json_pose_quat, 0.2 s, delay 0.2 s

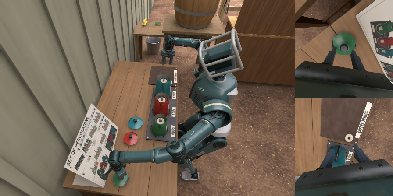R 330 -428 222, 0 0 -100, -90 -45 0, 60. L 552 497 65, 0 1 -100, 69 -72 0, 46. Base. Camera 347 860 1103, 8 -69 -72, -99 -12 0
{"right": {"position": [0.330, -0.428, 0.222], "rotation": [0.000, -0.850, 0.526, -0.001], "gripper": 0.060}, "left": {"position": [0.552, 0.497, 0.065], "rotation": [0.002, -0.928, -0.372, -0.003], "gripper": 0.046}, "base": [0.000, 0.000, 0.000]}

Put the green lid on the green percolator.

{"left": {"position": [0.552, 0.498, 0.034]}}
